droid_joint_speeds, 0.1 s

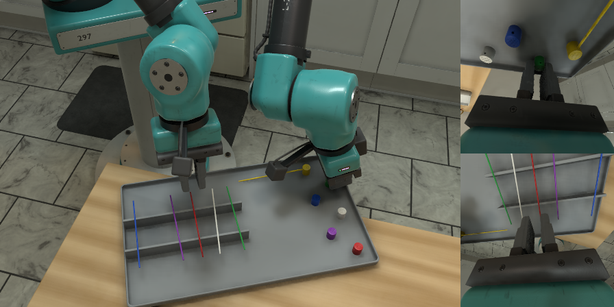R joints -18 51 98 -50 33 65, 712 -61 80, 26 -3 -97, -11 -99 0, 14. L joints -10 59 82 -46 53 123, 751 182 26, 3 26 -96, -99 15 1, 13. Camera 1149 -158 659, -61 22 -76, 34 94 0

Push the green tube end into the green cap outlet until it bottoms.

[0.00, 0.00, 0.00, 0.00, 0.00, 0.00, 0.85, -0.03, -0.06, -0.01, 0.05, 0.06, -0.05, 1.00]
